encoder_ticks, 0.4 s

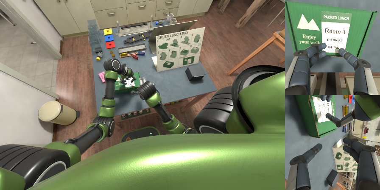R joints -29 -13 136 -9 -110 31, 451 -110 171, 81 -9 -57, 57 -6 82, 53, tips 0 -36 146, 12 34 147, -12 34 147. L joints -21 17 98 37 -96 114, 532 -21 117, 8 0 -100, -10 -100 -1, 31, tips 0 25 145, 12 -24 147, -12 -23 146. Torso joints 578. Base. Camera 90 -16 821, 39 -10 -91, -26 -97 0
1715,1897,3591,1943,799,2405,53,0,-36,146,12,34,147,-12,34,147,1807,2239,3162,2469,952,3349,31,0,25,145,12,-24,147,-12,-23,146,578,0,0,2048

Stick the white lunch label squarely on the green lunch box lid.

1716,1897,3591,1943,800,2404,53,0,-36,146,12,34,147,-12,35,146,1802,2231,3128,2472,983,3331,32,0,25,145,12,-24,146,-12,-24,146,578,0,0,2048
